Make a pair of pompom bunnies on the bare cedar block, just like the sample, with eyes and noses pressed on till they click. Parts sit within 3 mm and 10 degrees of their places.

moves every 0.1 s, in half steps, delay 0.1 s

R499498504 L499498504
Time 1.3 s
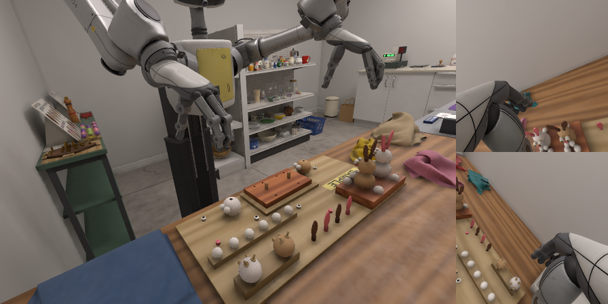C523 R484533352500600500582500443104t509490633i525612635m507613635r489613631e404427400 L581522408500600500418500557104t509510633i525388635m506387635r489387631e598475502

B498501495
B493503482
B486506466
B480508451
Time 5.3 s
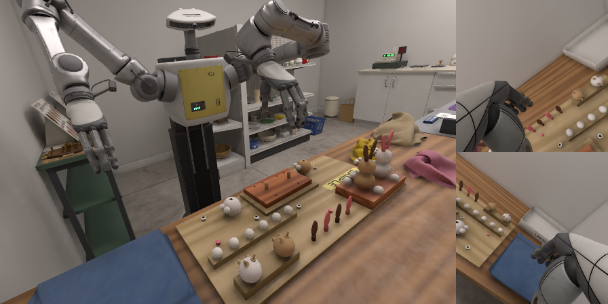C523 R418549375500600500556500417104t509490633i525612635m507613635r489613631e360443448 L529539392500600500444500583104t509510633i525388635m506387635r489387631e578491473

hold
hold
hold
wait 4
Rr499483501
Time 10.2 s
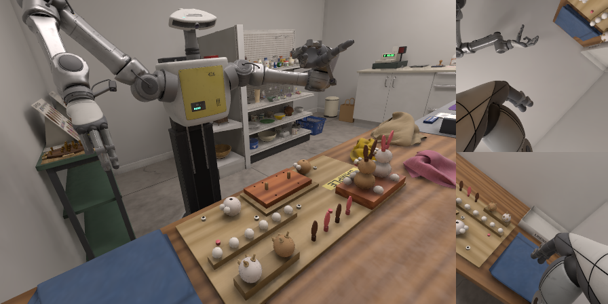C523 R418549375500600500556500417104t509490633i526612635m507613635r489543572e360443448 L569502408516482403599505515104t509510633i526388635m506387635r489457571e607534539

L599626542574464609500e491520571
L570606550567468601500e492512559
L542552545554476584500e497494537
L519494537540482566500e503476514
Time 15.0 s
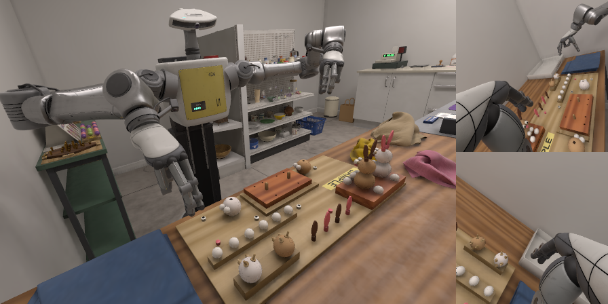C523 R474558343507600496560492420104t509490633i526612635m506613635r489543571e369517391 L583533455479597486517518597104t509510633i526388635m506387635r489457571e605519569

R561494531504484508500e564518473
R544494525504488505500e548514482
R523496516502494504500
R509496508
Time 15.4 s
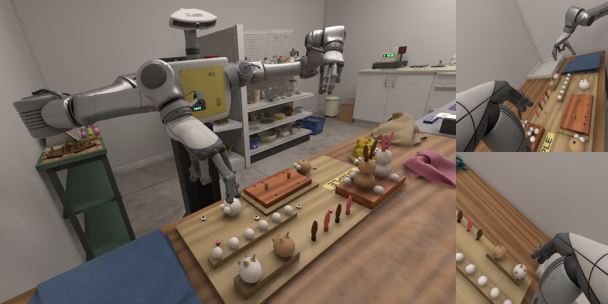C523 R487558349501600500569499428104t509490633i526612635m506613635r489543571e382521386 L583533455478597486517518597104t509510633i526388635m506387635r489457571e605518569

hold
hold
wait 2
R496498502
hold
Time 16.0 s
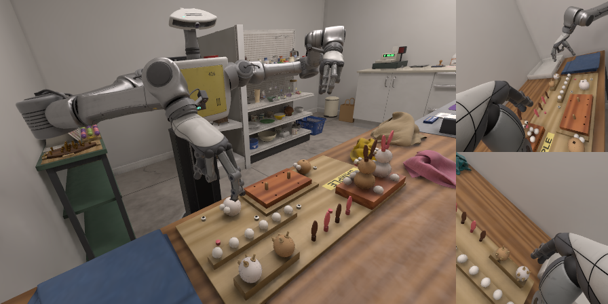C523 R488558350500600500570500428104t509490633i526612635m506613635r489543571e383521385 L583533455478597486517518597104t509510633i526388635m506387635r489457571e605518569

R496498502
hold
hold
R497502501t500503501i500498501m500499500 L499510502t500497501i500502501m500501500
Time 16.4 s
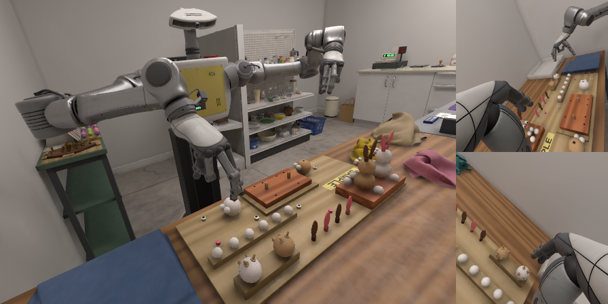C523 R488558350500600500570500428104t509490633i526612635m506613635r489543571e383521385 L583533455478597486517518597104t509510633i526388635m506387635r489457571e605518569

R497508498t501506501i500495501m500495500 L499526502t501494501i500505501m500505500
R498520496500502500500t501509500i500492500m500492500 L498550503t501491500i500508500m500508500
R496528495500504500500t502510500i500492499m500490500 L496568502t502490500i500508499m500510500
R494532494500504500500t502509500m500490500 L499580502t502490500i500506499m500510500
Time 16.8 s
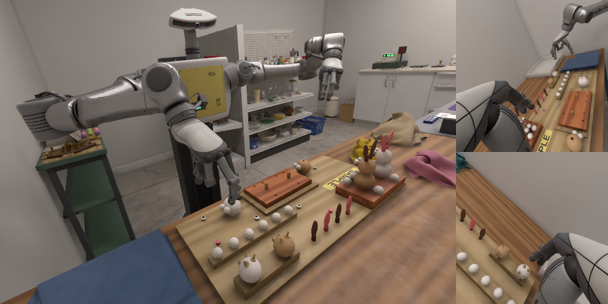C523 R488562349500600500569500427087t510500634i526602636m506604635r489543571e383523385 L583543455478597486517518597087t510500634i526398636m506396635r489457571e604523571

R494534494500506500500t502510500i500494499m500490500 L499584502t502490500i500506499m500510500
R496534492498506499500t502510500i500492500m500490500 L496586502t502490500i500508500m500510500
R496534492498504499500t502511500i500490500m500490500 L496586502t502490500i500509500m500511500
R494534494500504500500t502510500i500490500m500489500 L499582502498498499500t502490500i500510500m500511500
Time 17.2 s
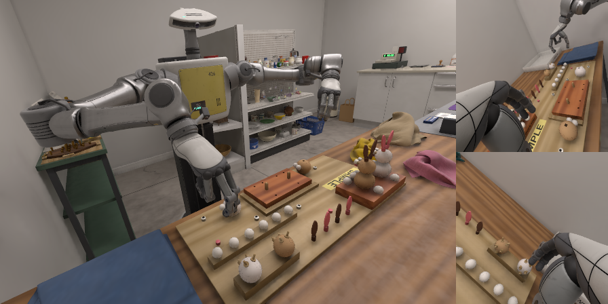C523 R487568347500600500566500425066t512511634i526594635m506593635r489543571e383526386 L583559455478597486517518597066t512489634i526406635m506407635r489457571e603530573

R496532495500506500500t502510500i500490500m500489500 L499574502t501497500i500510500m500505500
R494534494t501509500i500490500m500489500 L498556503t500498500i500505500m500505500
R496534492498504499500t501508500i500490500m500495500 L499536502t500498500i500505500m500504500
R494534494500506500500t500502500i500495500m500495500 L497516501t500497500
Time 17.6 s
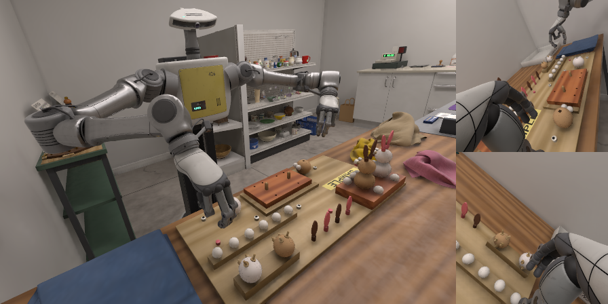C523 R486577345500600500563500423038t514524634i526579635m506578635r489543571e383532386 L583574455478596485516519597049t513482634i526416635m506418635r489457571e601539574

R494534494500506500500t500502500i500495500m500496500 Lt500493499i500505499m500503499r500500499
R496534492498504499500t500502500i500499500m500498500 L499498502t500500501i500501500m501500500r500499500
R496534492498504499500t501514497i499493499m500494498r500501497 Lt500501500
R494534494500504500500t500501500i500499500m500499500r501500500 Lt500501500r500500501
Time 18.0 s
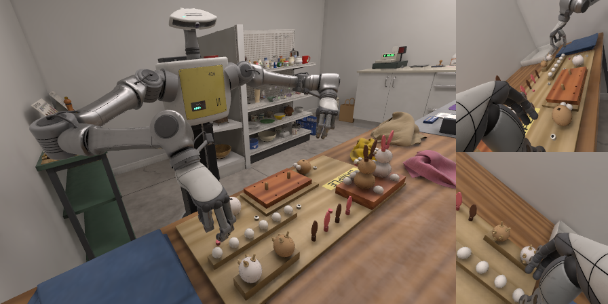C523 R486584344500600500561500421032t515527634i526575635m506575635r489543571e383535387 L583575455479597485516519597044t514479634i526420635m507419635r489456571e600540574

R496532495500506500500t500505499i500497499m500497499r501500500e507514500
R496532495t499494502i501502501m500502501r500500502
R494528494498504499500t499496501
R496522495500504500500
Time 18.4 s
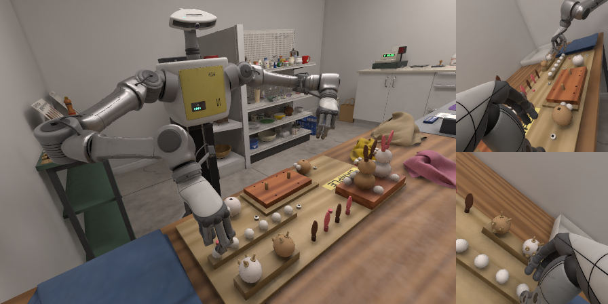C523 R485592342500600500558500418029t515529634i526574636m506573635r489544572e384540388 L583575455479597485516519597044t514479634i526419635m507419635r489457572e600540574

R497514498
R498506499
hold
hold
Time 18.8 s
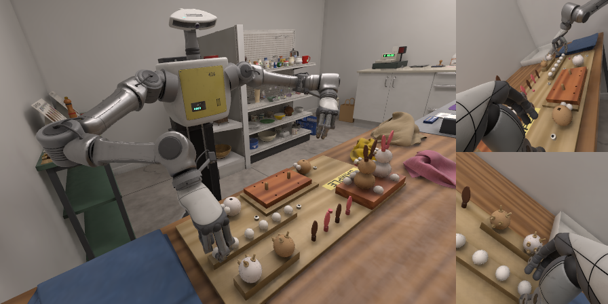C523 R485594341500600500557500418031t515527634i526574636m506574635r489544572e384541388 L583575455479597485516519597044t514479634i526419635m507419635r489457572e600540574

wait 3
R499500502
R499504502
R496508502
R496510502
R497510501t500503500i500497500m500498500
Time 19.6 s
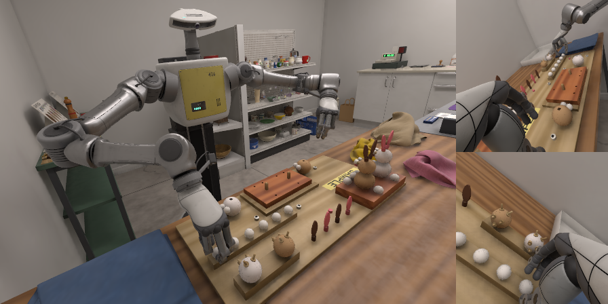C523 R485595341500600500557500418031t515527634i526574636m506574635r489544572e384541388 L583575455479597485516519597044t514479634i526419635m507419635r489457572e600540574

R497510501t501506500i500494500m500495500
R497506501t501506500i500493500
R499502502498500499500t501505500i499493500m500495500
Rt501504500i499493500m500495500
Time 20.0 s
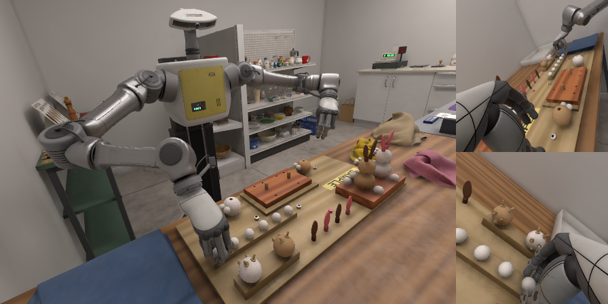C523 R485597341500600500557500418019t516533635i526567636m506569635r489544572e384543389 L583575455479597485516519597044t514479634i526419635m507419635r489457572e600540574

Rt500500499i500498499m500495500
Rt500505498i500496498m500499499r500500499
Rt501512497i499495498m500498498r500500497
Rt501515496i499494498m500496497
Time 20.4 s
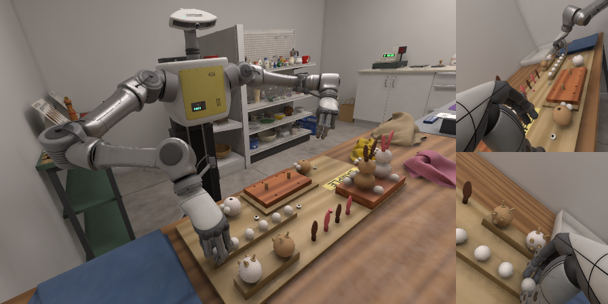C523 R485597341500600500557500418017t516533634i526565635m506567635r489544570e384543389 L583575455479597485516519597044t514479634i526419635m507419635r489457572e600540574

R497494501t501513497r500500497
R497488501t501512497i498493498m500494498r500500497
R499478502t501512497r500500497
R499470502t501513496r500500497
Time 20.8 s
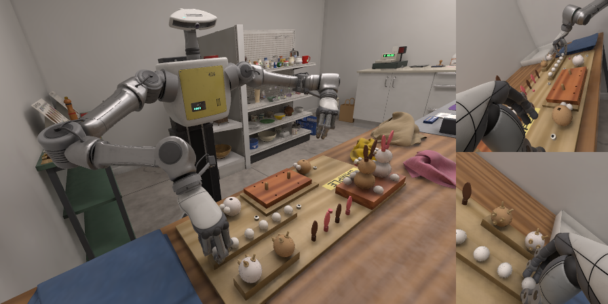C523 R484596341500600500557500418016t516534634i526566636m506567635r489544567e384542389 L583575455479597485516519597044t514479634i526419635m507419635r489457572e600540574

R501464506500498500500t501513496i499492498r500501497
R507462512500496500500t501513496r500501497
R519462525500492500500t501513496r500501497
R534466542500490500500t501514496m500494497r500501497
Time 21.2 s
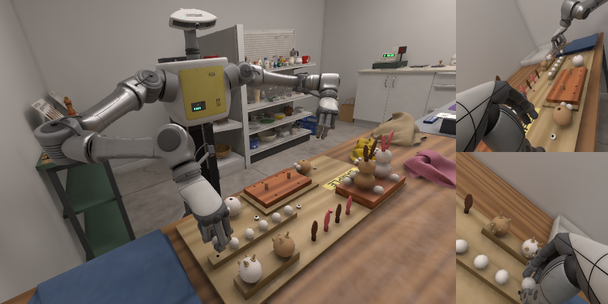C523 R486589343500600500559499419016t516535634i526565636m506567635r489545563e384539388 L583575455479597485516519597044t514479634i526419635m507419635r489457572e600540574

R548476561500488500500t501514496i498492497
R558486572500486500500t501514496r500501499e538506490
R561494577498486499500t501514496e544512491
R563496578499486497500t501514496
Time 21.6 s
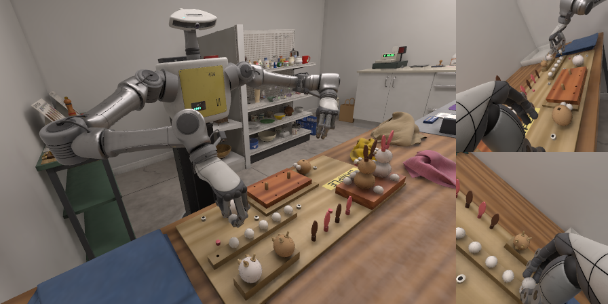C523 R497585356501600499566499425015t516535634i526565636m506567635r489546560e389539386 L583575455479597485516519597044t514479634i526419635m507419635r489457572e600540574

R560498579501488498500t501514496
R561500577500488500500t501514496m500494498
R561500577500488500500t501514496
R561500577500486500500t501514496
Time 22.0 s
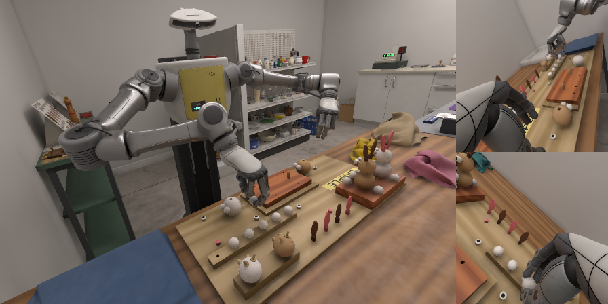C523 R512585375501600499573498432016t516535634i526565636m507567635r489546560e404545385 L583575455479597485516519597044t514479634i526419635m507419635r489457572e600540574

R560502576499486497500t501514496e565516500
R556508574499486497500t501514496
R546516560499488497500t501514496
R533524544500488500500t501514496
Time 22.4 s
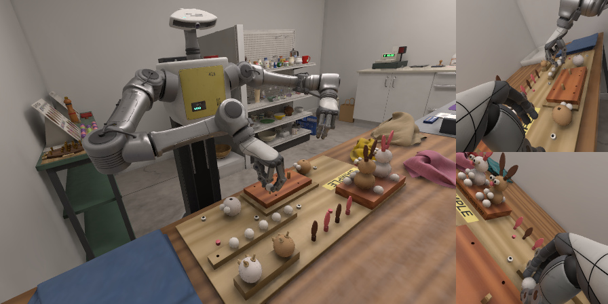C523 R523586389502600498579497439015t516535634i526565636m507567635r489546560e414547385 L583575455479597485516519597044t514479634i526419635m507419635r489457572e600540574

R518520527500492500500t501514496
R507514512t500514496
Rt500514496
R496502499501500498500t500514496
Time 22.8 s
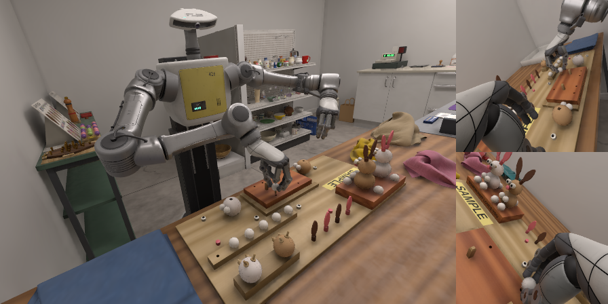C523 R527590393502600498582497443016t516535634i526565636m507567635r489546560e419551386 L583575455479597485516519597044t514479634i526419635m507419635r489457572e600540574

Rt500514496
R497498501t500514496
Rt500514496
Rt500514496
Rt500514496
Rt500514496
R498498499499500502500t500514496
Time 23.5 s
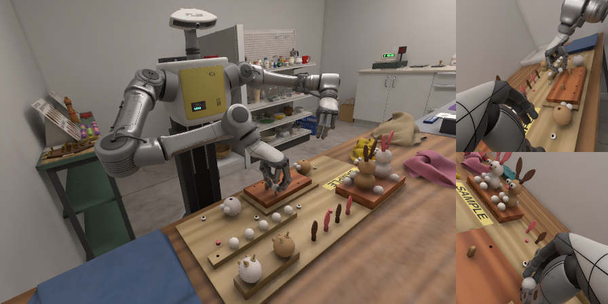C523 R527590393503600498582497443016t516535634i526565636m507567635r489546560e419552387 L583575455479597485516519597044t514479634i526419635m507419635r489457572e600540574

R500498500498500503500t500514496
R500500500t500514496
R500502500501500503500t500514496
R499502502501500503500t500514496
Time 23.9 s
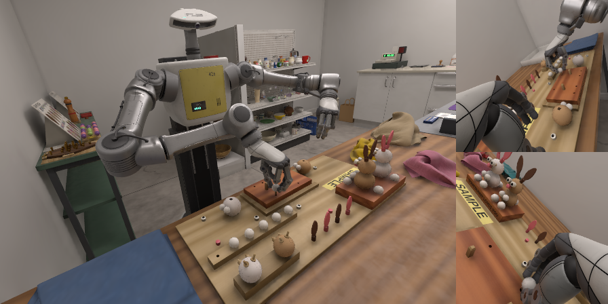C523 R528591393500600498582498443016t516535634i526565636m507567635r489546560e420551386 L583575455479597485516519597044t514479634i526419635m507419635r489457572e600540574

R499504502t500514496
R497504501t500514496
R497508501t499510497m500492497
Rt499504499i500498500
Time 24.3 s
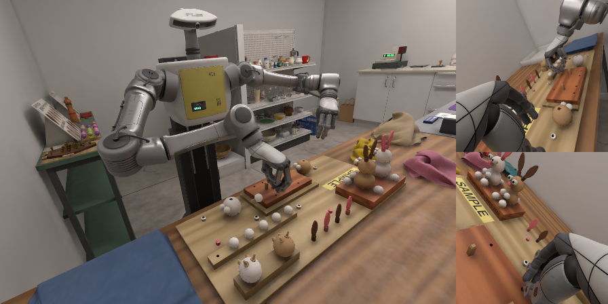C523 R528592393500600498582499443000t518546631i524558633m506561633r489546560e421552387 L583575455479597485516519597044t514479634i526419635m507419635r489457572e600540574

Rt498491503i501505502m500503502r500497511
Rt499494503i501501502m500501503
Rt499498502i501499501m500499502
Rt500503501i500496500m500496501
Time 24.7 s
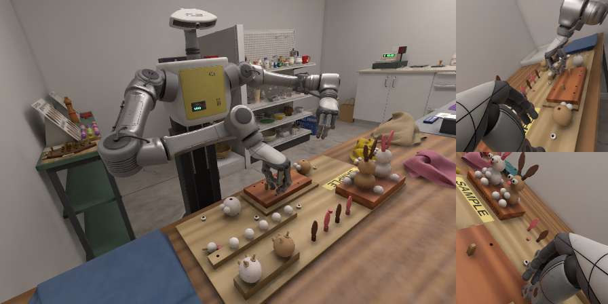C523 R528592393500600498582499443006t517540634i525561635m507562635r489543570e421552387 L583575455479597485516519597044t514479634i526419635m507419635r489457572e600540574

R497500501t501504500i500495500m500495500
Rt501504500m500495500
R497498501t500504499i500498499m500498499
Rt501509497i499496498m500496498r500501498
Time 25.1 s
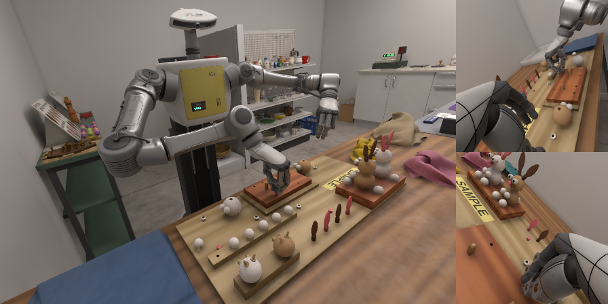C523 R528592393500600498582499443000t517544634i526556636m507556635r489543571e421552387 L583575455479597485516519597044t514479634i526419635m507419635r489457572e600540574

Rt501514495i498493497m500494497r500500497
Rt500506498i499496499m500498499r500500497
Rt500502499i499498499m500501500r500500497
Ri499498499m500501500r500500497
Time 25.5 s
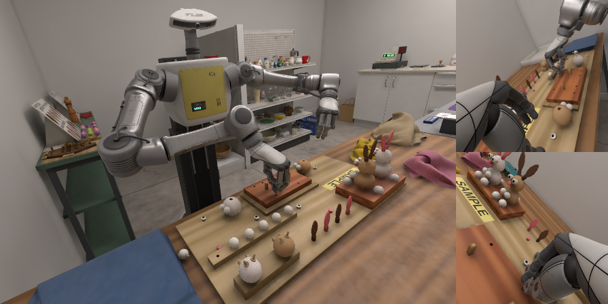C523 R528592393500600498582499443000t518546634i526556635m507555634r489544568e421552387 L583575455479597485516519597044t514479634i526419635m507419635r489457572e600540574

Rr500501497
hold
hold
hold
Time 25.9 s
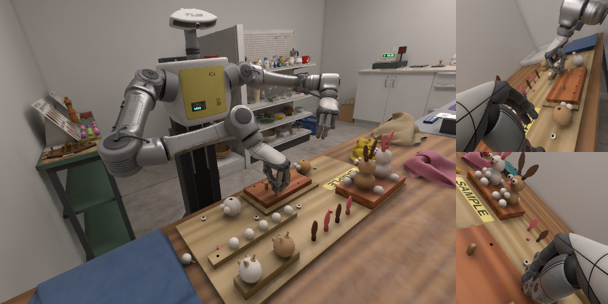C523 R528592393500600498582499443000t518546634i525556635m507556634r489545565e421552387 L583575455479597485516519597044t514479634i526419635m507419635r489457572e600540574

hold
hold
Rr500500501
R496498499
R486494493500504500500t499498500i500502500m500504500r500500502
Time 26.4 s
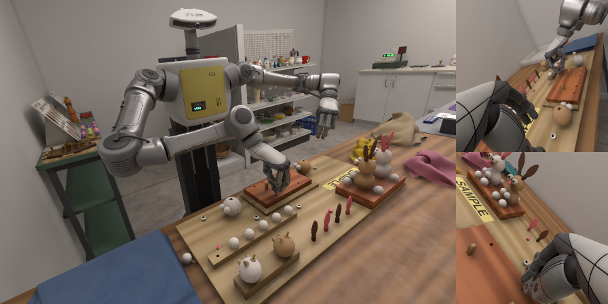C523 R528592393500600498582499443000t518546634i525556635m507556634r489545565e421552387 L583575455479597485516519597044t514479634i526419635m507419635r489457572e600540574

R473488482500508500500t498488501i501511501m500512501r500499504
R455484467501510498500t497483501i501513501m500517501r500499505
R436484455501512498500t498485500i500514500m500514501r500499504
R423488446500514500500
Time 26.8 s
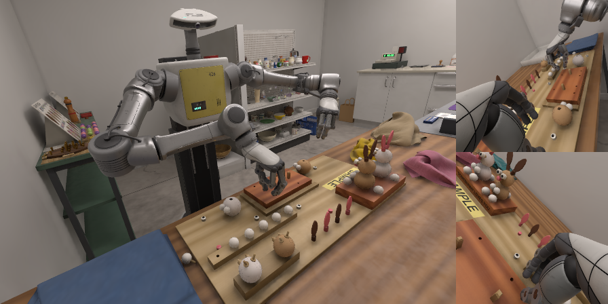C523 R519589386500600498578499437024t515530634i526570636m507572635r489543571e411550386 L583575455479596485516519597044t514479634i526419635m507419635r489457572e600540574

R421492442500512500500m500502500e425476498
R419494441502510501500t500499500
R419496441502510501500
R419498441500510500500
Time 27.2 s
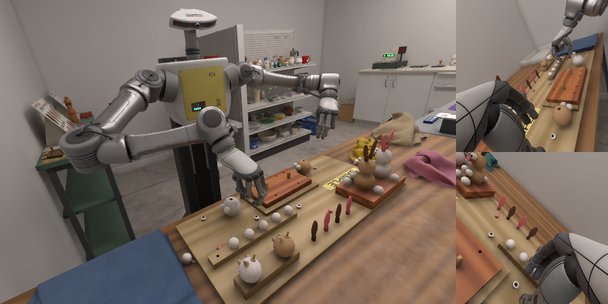C523 R504588375500600499573499431031t515527634i526574635m507574635r489543571e399546386 L583575455479596485516519597044t514479634i526419635m507419635r489457572e600540574

R419498441500508500500
R418498440500508500500
R419500441500510500500e434468516
R419504441500512500500e440468518
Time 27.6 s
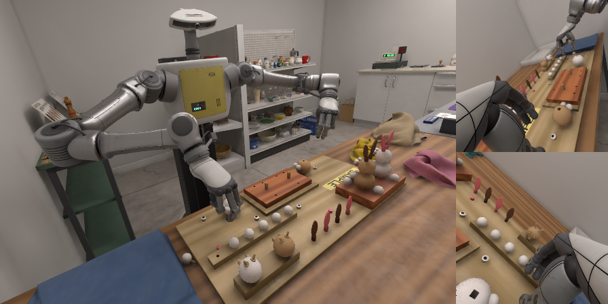C523 R487588362500600499568499427031t515527634i526574635m507574635r489543571e382541389 L583575455479596485516519597044t514479634i526419635m507419635r489457572e600540574

R421506442500512500500
R424512444500512500500
R431516452500512500500
R450516464500512500500
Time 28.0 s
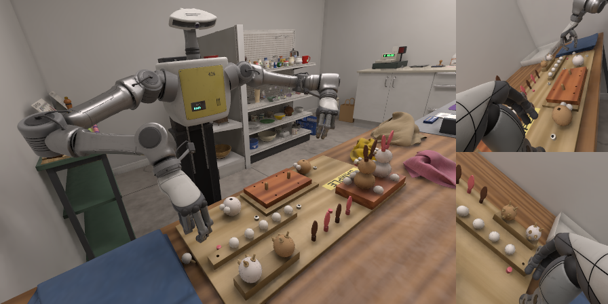C523 R471591350500600499561499421031t515527634i526574635m507574635r489543571e370535393 L583575455479597485516519597044t514479634i526419635m507419635r489457572e600540574

R467514478500510500500
R483506489
R494500498500502500500
hold
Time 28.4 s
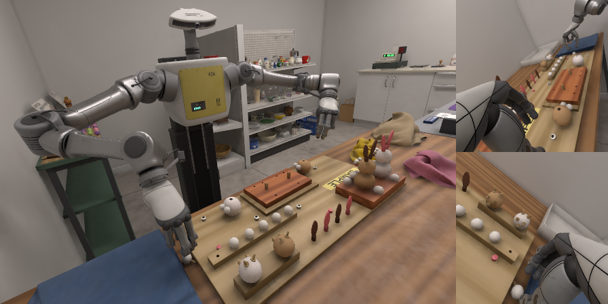C523 R465593345500600500557500418031t515527634i526574635m507574635r489543571e366534395 L583575455479597485516519597044t514479634i526419635m507419635r489457572e600540574

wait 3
R502498501
R503498502
hold
hold
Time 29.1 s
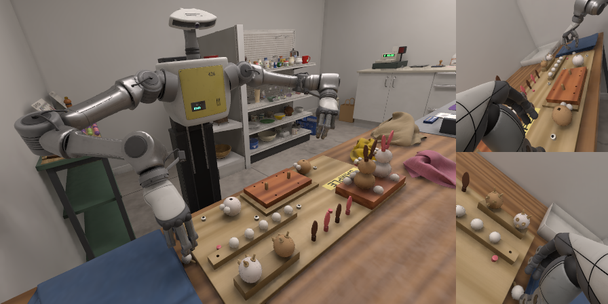C523 R465593345500600500557500418031t515527634i526574635m507574635r489543571e366534395 L583575455479597485516519597044t514479634i526419635m507419635r489457572e600540574

hold
R496504502498500496500
R494510501497500491500
R492518502494500484500
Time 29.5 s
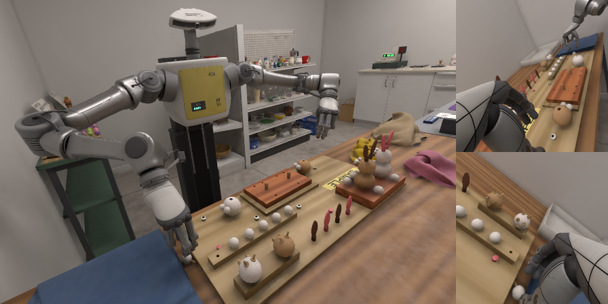C523 R465594345502600499557498418031t515527634i526574635m507574635r489543571e365535395 L583575455479597485516519597044t514479634i526419635m507419635r489457572e600540574

R490526501493500478500
R490532501493500478500
R492532502494502484500
R497530501495502489500
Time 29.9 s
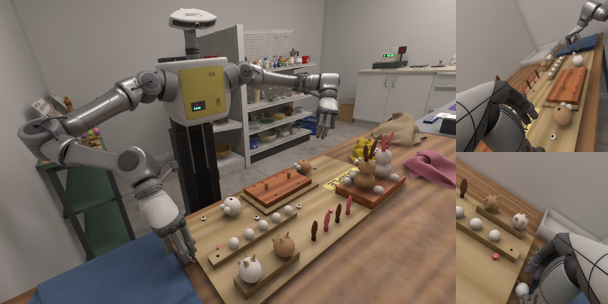C523 R464600345516599495556487418031t515527634i526574635m507574635r489543571e360540401 L583575455479597485516519597044t514479634i526419635m507419635r489457572e600540574

R503524499t500501500i500498500m500498500
R503516499t501504500i500495500m500495500
R500510500i500495500m500495500
Rt501504500i500495500m500495500
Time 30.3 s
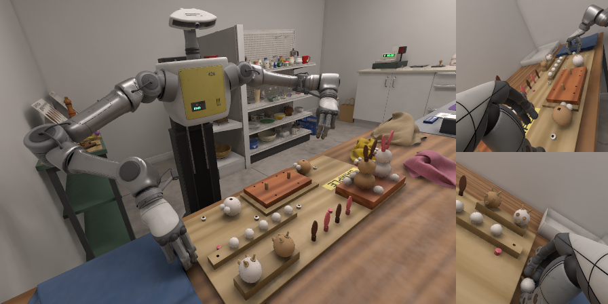C523 R465604344519598493554483418024t515530634i526570635m507570635r489543571e360547403 L583575455479597485516519597044t514479634i526419635m507419635r489457572e600540574

Rt500503500i500495500m500495500
Rt500503500i500495500m500495500
Rt500503501i500494500m500494500
Rt500501500i500499500m499498499
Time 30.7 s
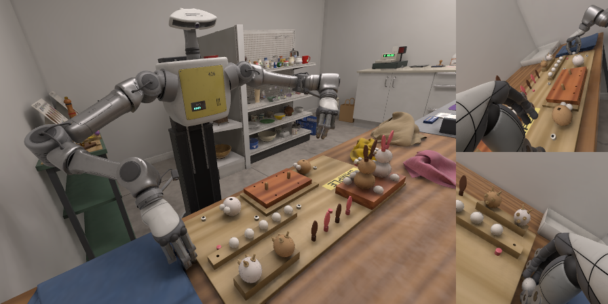C523 R465604344519598493555483418018t516532634i526565636m507568636r489543571e360547403 L583575455479597485516519597044t514479634i526419635m507419635r489457572e600540574

Rt500506498i499497499m499496498r500500499
R498496503t501512496i498495498m499494497r500500497e502490494
R496488502t501514496i498493498m499492497
R497478501t501512496i499494497r500500497
